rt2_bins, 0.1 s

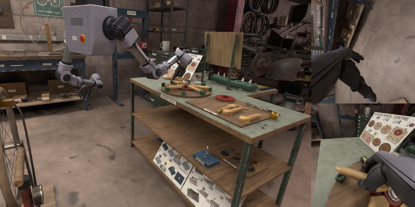R 627 -198 897, -19 40 -90, 91 42 -1, 20, tips 14 30 124, 22 64 125, 5 65 124, -12 43 56, -28 40 51. L 188 446 668, -52 1 -85, -22 -97 12, 96, tips 15 12 123, 26 -105 124, 5 -106 125, -16 -106 122, -40 -102 103. Base. Camera -725 -1073 1232, 74 58 -33, 63 -78 4

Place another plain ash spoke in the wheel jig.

0 128 128 127 128 128 128 241 128 128 128 128 128 128 128 128 128 128 128 128 128 128 128 128 128 128 128 128 128 0 128 128 128 128 128 128 128 128 128 128 128 128 128 128 128 128 128 128
